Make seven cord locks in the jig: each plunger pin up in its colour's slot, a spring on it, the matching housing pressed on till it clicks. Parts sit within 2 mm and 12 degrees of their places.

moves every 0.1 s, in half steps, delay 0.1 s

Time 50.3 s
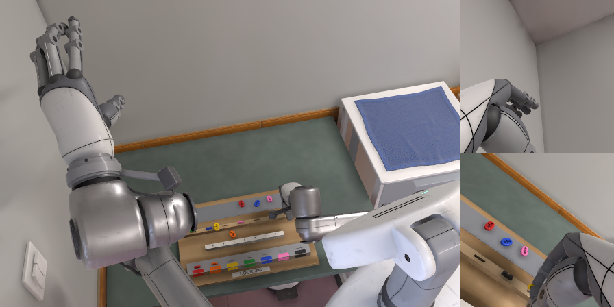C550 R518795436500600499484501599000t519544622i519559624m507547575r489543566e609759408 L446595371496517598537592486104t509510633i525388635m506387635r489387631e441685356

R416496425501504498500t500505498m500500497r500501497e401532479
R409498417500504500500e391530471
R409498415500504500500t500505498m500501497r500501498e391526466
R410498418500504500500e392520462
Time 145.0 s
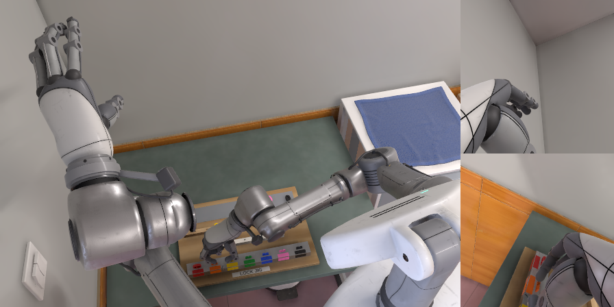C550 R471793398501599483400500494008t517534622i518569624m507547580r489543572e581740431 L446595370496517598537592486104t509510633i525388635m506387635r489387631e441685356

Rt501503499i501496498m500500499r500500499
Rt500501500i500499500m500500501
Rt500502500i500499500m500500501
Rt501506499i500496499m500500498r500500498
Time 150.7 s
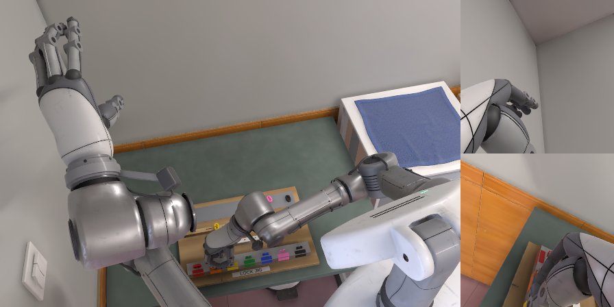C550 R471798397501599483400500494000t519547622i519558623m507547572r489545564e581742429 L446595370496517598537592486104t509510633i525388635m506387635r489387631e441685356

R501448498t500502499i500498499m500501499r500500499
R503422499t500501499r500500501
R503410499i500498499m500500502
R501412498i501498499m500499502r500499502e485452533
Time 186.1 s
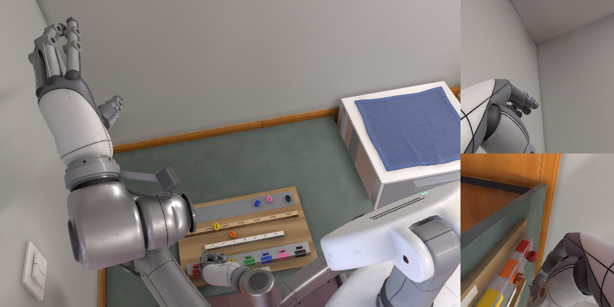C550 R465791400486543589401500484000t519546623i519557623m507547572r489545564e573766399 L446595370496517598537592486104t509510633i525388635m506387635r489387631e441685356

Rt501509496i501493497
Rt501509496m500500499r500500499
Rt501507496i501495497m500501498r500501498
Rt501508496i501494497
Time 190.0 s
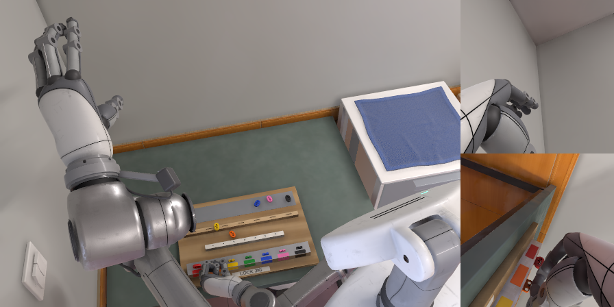C550 R465795399485530594401502484000t519546623i520557623m507549568r489546560e572767397 L446595370496517598537592486104t509510633i525388635m506387635r489387631e441685356

Rt502514493i502489494
R502496501t502510495i501494497
hold
R501496498
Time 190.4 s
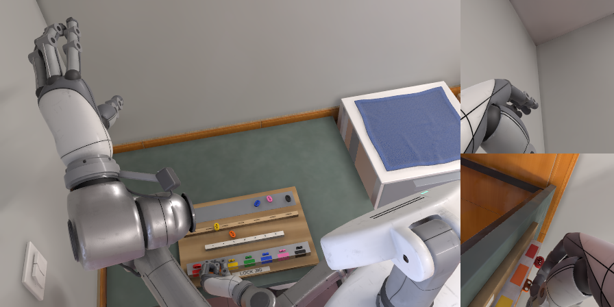C550 R465795399485530594401502484000t519546623i520557623m507549568r489546560e572767397 L446595370496517598537592486104t509510633i525388635m506387635r489387631e441685356

hold
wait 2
R502496501
hold
hold
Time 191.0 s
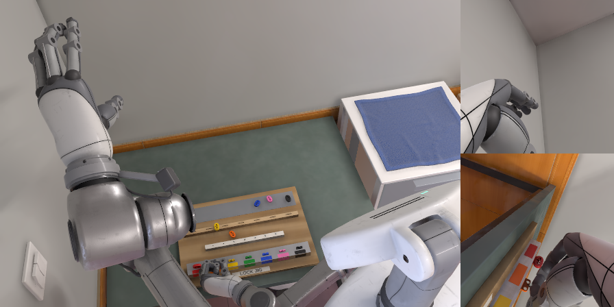C550 R465794399485530594401502484000t519546623i520557623m507549568r489546560e572767397 L446595370496517598537592486104t509510633i525388635m506387635r489387631e441685356

R501496498
hold
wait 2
R503496499
R503494499
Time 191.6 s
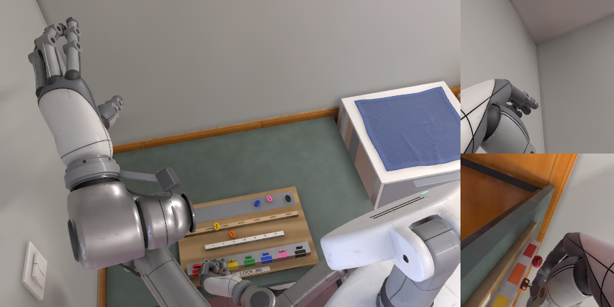C550 R465793399485530594401502484000t519546623i520557623m507549568r489546560e572767397 L446595370496517598537592486104t509510633i525388635m506387635r489387631e441685356

R503492499
R500490500
R501492503498506499500
R501496507492512499500
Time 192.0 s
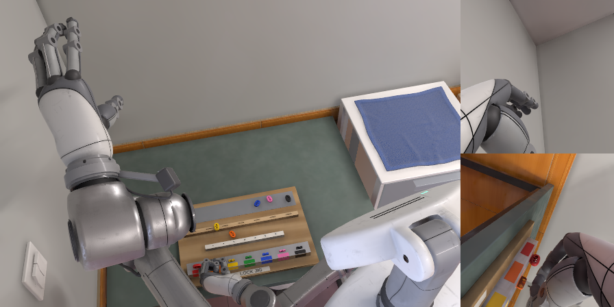C550 R465792399486530594401502485000t519546623i520557623m507549568r489546560e572767397 L446595370496517598537592486104t509510633i525388635m506387635r489387631e441685356

R502496520483528500500e477506478
R503492534472544499500
R502490544465554501500t502511495i501493497
R502492548461560506500t503513493i502491495
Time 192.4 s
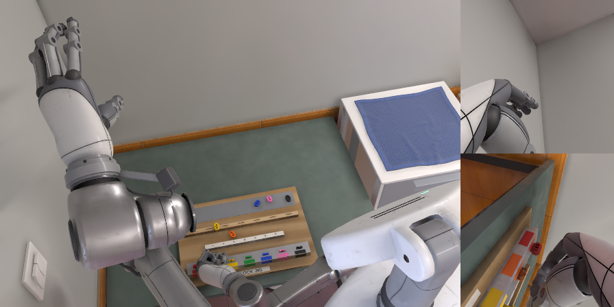C550 R467792406512547587401502512000t519546623i520557623m507549568r489546560e566769390 L446595370496517598537592486104t509510633i525388635m506387635r489387631e441685356

R505492552459564509500t503515492i502489494
R509492553462566515500t503516491i503487493
R510492556464566520500t503518490i503486492e446488474
R510492556466564525500t503520489i503484491e450486484
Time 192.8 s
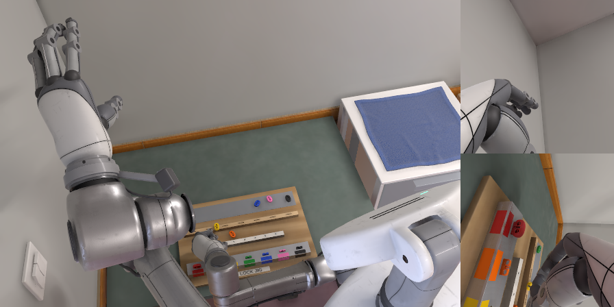C550 R469792416541571557417503555000t519546623i519557623m507549568r489546560e555769381 L446595370496517598537592486104t509510633i525388635m506387635r489387631e441685356

R511492557469564528500t503520489e458480507
R514492555475566531500t503520489e467480517
R518492557479566535500t503518490i502486492e478480528
R519494555482564538500t502514492i501489494m500499501e486486523
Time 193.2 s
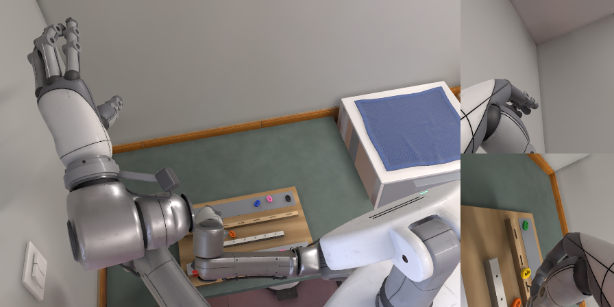C550 R471792426541589521451502587000t519547622i521556623m507549568r489546560e548765383 L446595370496517598537592486104t509510633i525388635m506387635r489387631e441685356

R519492555486564540500t501510495m500499502r500500502e491492511
R519494553492564540500t501514493i502487493m500499503e498494516
R521496550497566540500t502516493i503486492m500500502e503496514
R521496550503566540500t502517492i503485491
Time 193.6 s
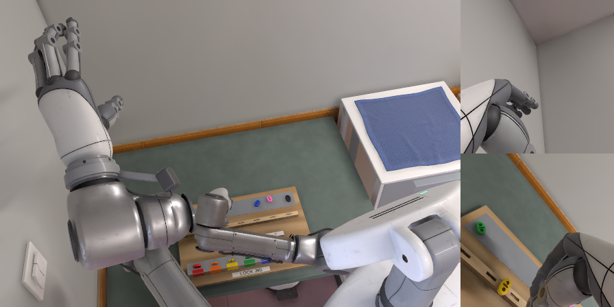C550 R474791437517598499495502600000t519546622i520556623m507548570r489546562e548764386 L446595370496517598537592486104t509510633i525388635m506387635r489387631e441685356

R520498547507564542500t502517491i503484490m500500499r500500499
R519500542510562539500t502517491e507502503
R518504535511552531500t503512494i502488493m500500497r500501497e509502510
R513510527512540522500t501506497i501495497e504502502
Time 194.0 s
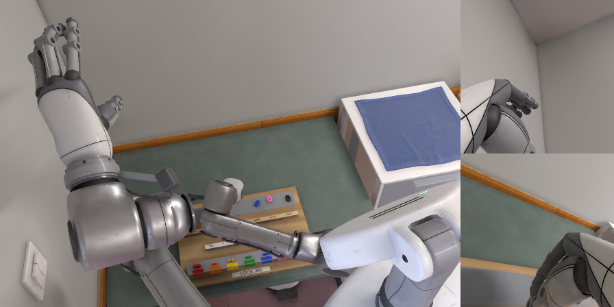C550 R477792446490599503538501593000t519546622i520556623m507548569r489546561e550765386 L446595370496517598537592486104t509510633i525388635m506387635r489387631e441685356

R507524514508524512500t500501499i500499499m500501498e500502494
R503532503504510506500m500500501r500499502
R503536499i500499499m500500504r500498504
R503532499m500499505r500498504
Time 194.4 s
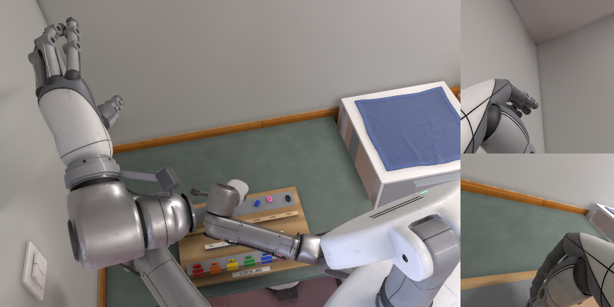C550 R477798448485598508548500588000t519545622i520558623m507548569r489546561e551766384 L446595370496517598537592486104t509510633i525388635m506387635r489387631e441685356

R503524499r500499503
R503512499m500500502
R501504498m500500502r500500502
hold
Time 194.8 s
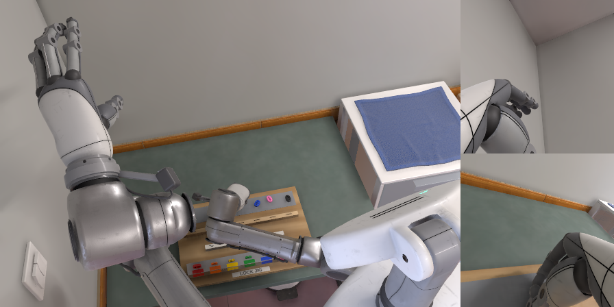C550 R477802448485598508548500588000t519545622i520558623m507547572r489545564e551766383 L446595370496517598537592486104t509510633i525388635m506387635r489387631e441685356

hold
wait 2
R503490499
R503480499t500501499
R503464499t500497500i500503500m500500502r500499501
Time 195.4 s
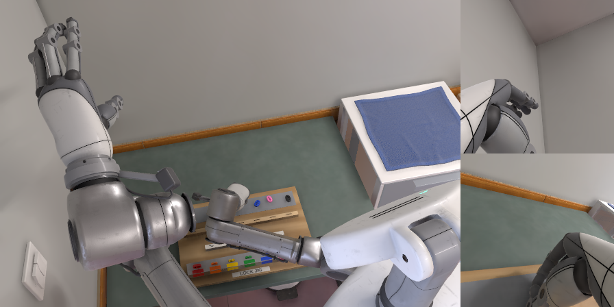C550 R477800448484598508548500588000t519545622i520558623m507547573r489545565e551766383 L446595370496517598537592486104t509510633i525388635m506387635r489387631e441685356

R501454498500496500500t498489500i499510500m500499504r500499504
R500458496500480500500t497484500i498515500m500500506r500499505
R500472494501460498500m500500505r500499505
R499484491500438500500t499493500e567510538
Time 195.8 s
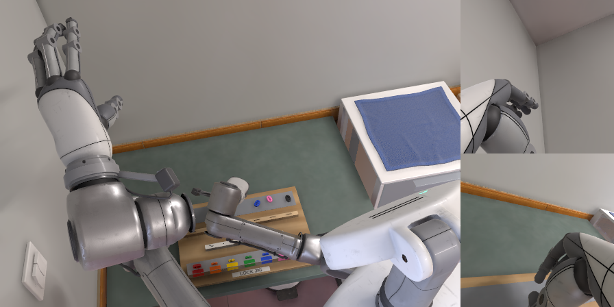C550 R477793448484599506535500594012t516531622i518571623m507547579r489544570e554767385 L446595370496517598537592486104t509510633i525388635m506387635r489387631e441685356

R498490488500422500500e596502576
R502494486500412500500e604492584
R500496485497408501500i500499500e594486571
R498496484497408501500e581478566
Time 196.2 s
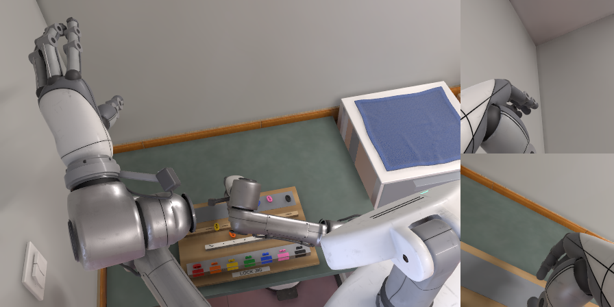C550 R476791445484599496475500597015t516529622i518573623m507547580r489543571e573766399 L446595370496517598537592486104t509510633i525388635m506387635r489387631e441685356

R496494483499408502500t500501500e569468569
R496494483499408502500e558456575
R495494485497408503500i500499500e545442581
R495494485497408503500
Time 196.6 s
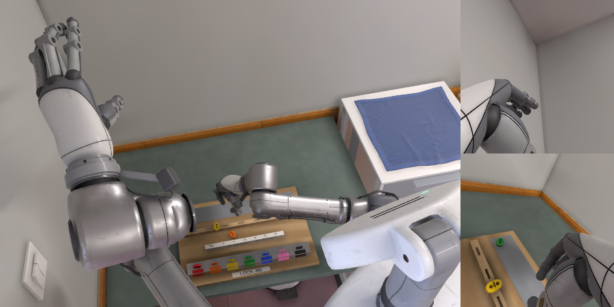C550 R475791441491599487421500561014t516530622i518572623m507547580r489543571e586758414 L446595370496517598537592486104t509510633i525388635m506387635r489387631e441685356

R495492485497410501500
R495492485497418501500
R495492487497428501500
R497494492497450501500
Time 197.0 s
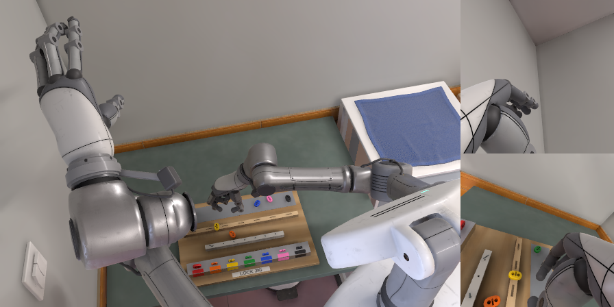C550 R475790438500599484400501506014t516530622i518572623m507547580r489543571e586743429 L446595371496517598537592486104t509510633i525388635m506387635r489387631e441685356

R498494495497472501500
R500494496497488501500
hold
hold
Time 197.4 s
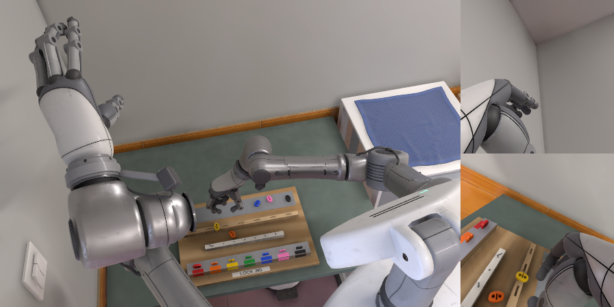C550 R474790437501598483400500492014t516530622i518572623m507547580r489543571e585740431 L446595370496517598537592486104t509510633i525388635m506387635r489387631e441685356

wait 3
R499498497
hold
R500498496
hold
